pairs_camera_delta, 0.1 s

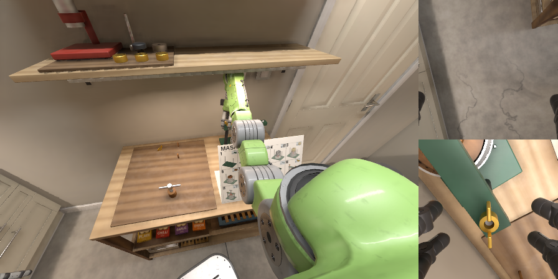R 110 -99 807, 0 74 68, -34 64 -69, 84, tips 18 -51 147, 18 49 147, -18 49 147, -18 -49 147. L -659 430 426, -18 55 82, 98 16 12, 126, tips 18 74 147, 18 -74 147, -18 -74 147, -18 74 147. Base. Head -28 44. Camera 1563, 0 -72 -70

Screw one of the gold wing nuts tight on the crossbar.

R: position x=+0 y=+0 z=+0 grip=+7 thumb thumb_x=+0 thumb_y=-2 thumb_z=+0 index index_x=+0 index_y=+4 index_z=+0 middle middle_x=+0 middle_y=+4 middle_z=+0 ring ring_x=+0 ring_y=-3 ring_z=+0 | L: position x=+0 y=+0 z=+0 | base forward=+0 left=+0 turn_left=+0.0 | head pan=+0.1 tilt=+0.0
